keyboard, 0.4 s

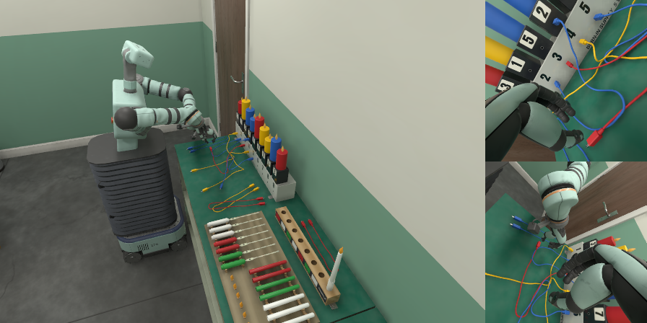R -194 838 1319, 20 98 -2, 11 0 99, 21, tips 13 22 104, 20 56 106, 6 57 105. L -191 1001 1529, 4 98 22, -95 11 -29, 21, tips 13 -23 104, 20 -56 105, 6 -56 105. Base. Camera 1076, 0 60 80, 100 0 0

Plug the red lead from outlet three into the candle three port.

L> a2 f35 w10 e1 j1 x1
